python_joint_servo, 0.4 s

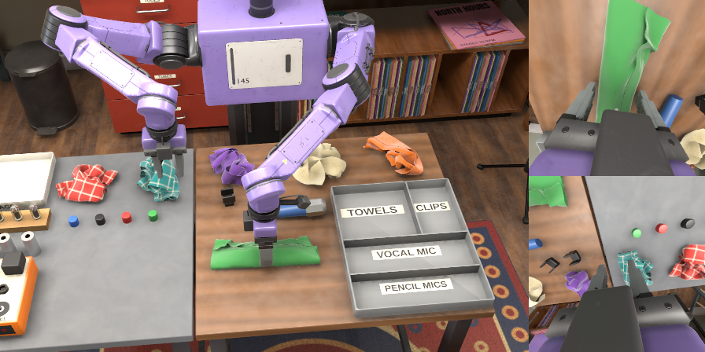R joints 148 55 42 118 -32 -97 76, 420 -249 133, 1 0 -100, 1 -100 0, 39. L joints 102 -9 61 41 -29 -97 -18, 594 -39 37, 0 0 -100, -100 2 0, 75. Torso joints 616. Base. Camera 1461 -80 1177, -69 4 -72, 8 100 -2
right.servo_j([2.585, 0.965, 0.734, 2.052, -0.561, -1.700, 1.322])
right.gripper.move(0.039)
left.servo_j([1.786, -0.161, 1.065, 0.711, -0.498, -1.685, -0.315])
left.gripper.move(0.075)
torso.move(0.616)
base.move(0.000, 0.000, 0.000)

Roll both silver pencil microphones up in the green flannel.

left.servo_j([1.738, -0.218, 1.060, 0.573, -0.485, -1.721, -0.357])
left.gripper.move(0.069)
